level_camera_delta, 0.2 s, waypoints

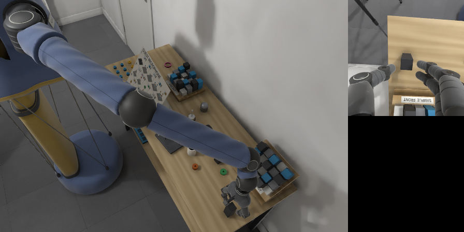R 270 1174 396, 0 100 1, -49 -1 87, 52, tips 0 -38 176, 15 36 178, -15 36 178. Base. Camera 1296, 0 79 61, 100 0 0

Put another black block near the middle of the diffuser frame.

R499507501500500500501t500500500i500500500m500500500 B500500500
